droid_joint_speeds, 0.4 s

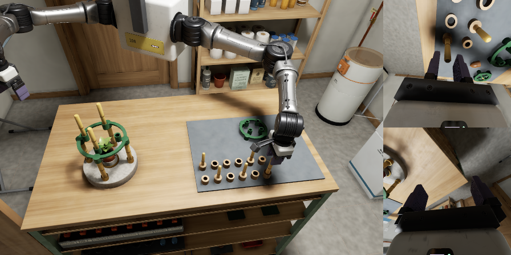R joints 100 35 -90 77 96 -97 42, 619 -234 281, 0 0 -100, 0 -100 0, 94. L joints 88 88 -96 75 92 -82 -72, 393 712 133, 0 0 -100, -86 -52 0, 31. Torso joints 357. Base. Camera 1030 642 882, -63 -26 -73, -40 92 2

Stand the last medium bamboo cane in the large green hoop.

[0.00, 0.00, 0.00, 0.00, 0.00, 0.00, 0.00, 0.00, -0.12, -0.02, -0.06, -0.03, 0.05, 0.17, -0.02, 0.67, 0.000, 0.000, 0.000, 0.000]
